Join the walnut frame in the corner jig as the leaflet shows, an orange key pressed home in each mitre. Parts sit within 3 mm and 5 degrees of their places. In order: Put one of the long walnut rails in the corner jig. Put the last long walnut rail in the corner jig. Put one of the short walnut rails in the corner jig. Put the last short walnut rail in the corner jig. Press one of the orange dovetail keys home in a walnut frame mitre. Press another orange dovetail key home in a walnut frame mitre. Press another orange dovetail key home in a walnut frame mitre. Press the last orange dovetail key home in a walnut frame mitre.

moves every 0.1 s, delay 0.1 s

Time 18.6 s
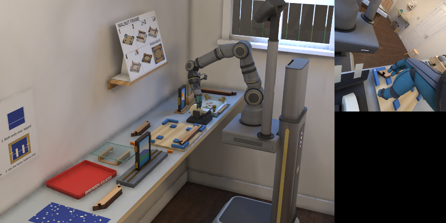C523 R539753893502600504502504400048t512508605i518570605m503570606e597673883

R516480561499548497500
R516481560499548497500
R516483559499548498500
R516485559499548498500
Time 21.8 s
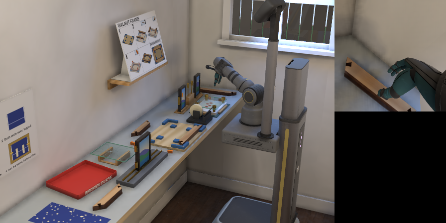C523 R579770999481598508540500592049t512508605i518570605m503570606e577712924

hold
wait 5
R500499499
hold
hold
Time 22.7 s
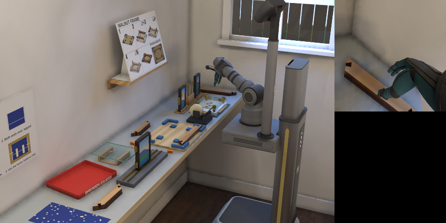C523 R578770999481598508539500592049t512508605i518570605m503570606e576712924

hold
R500509497
R500519495e493507498
R499528495e493510499
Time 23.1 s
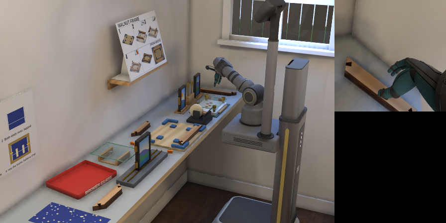C523 R578772999481598508539500592049t512508605i518570605m503570606e576712923

R499530496t500503500i500497500m500497500
R500526497t500508500i500492500m500491500
R500520498t500501500i500498500m500497500
Rt501511499i499494499m500497499
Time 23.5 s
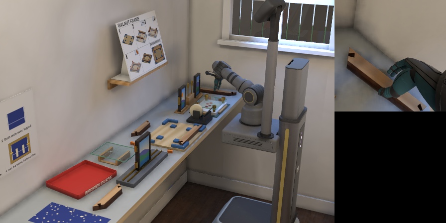C523 R578781999481598508539500592039t512513605i518565605m503564606e574715924

R500506500t500501500i500498500m500497500
Rt500504500i500495500m500495500
Rt500503500i500496500m500495500
Rt501510498i500494499m500497499
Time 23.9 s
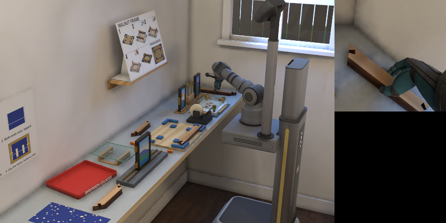C523 R578782999481598508539500592031t513517605i518561605m503561605e574716924

Rt502524493i499486496m500494497
Rt504535486i499479493m500489496
Rt503532487
Rt503531488
Rt503528490i500480494
Rt502524492i500483495m501491497
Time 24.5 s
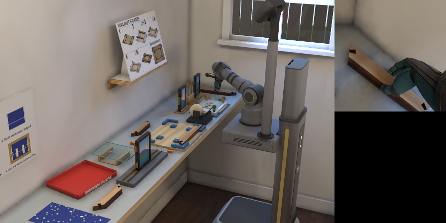C523 R578783999481598508539500592028t513520604i517560605m503561605e574716924

Rt502519495i500487497m501493499
R500497500t501512497i499492498m500496499
R500487500t500508498i500494499m500497499
R500473500500499500500t500506499i500496499m500498499
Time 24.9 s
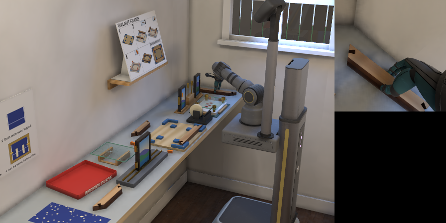C523 R578782999481598508539500592029t513519604i518560605m503561605e574716924

R500452500500496500500t500508499i500495499m500497499
R500434500500494500500t501514497i499491498m500495499
R500421500500492500500t502522494i499487497m500493498
R500416499500491500500t503523493i499485496m500492498
